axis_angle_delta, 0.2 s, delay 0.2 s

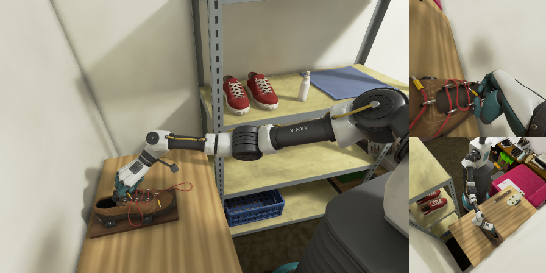R 631 -525 111, 52 -8 -85, 70 61 37, 3, tips 18 34 106, 18 60 107, 6 43 74, -10 40 66, -21 39 60. Base. Camera 501 34 734, -26 -74 -62, -93 37 -6

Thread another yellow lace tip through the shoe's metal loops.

position: 0.1 0.0 0.0; rotation: 0.64 0.09 0.76 0.1; gripper: 0.0; thumb: -0.1 0.4 0.0; index: 0.0 -0.5 0.0; middle: 0.0 0.0 0.0; little: 0.0 0.0 0.0
base: 0.0 0.0 0.0
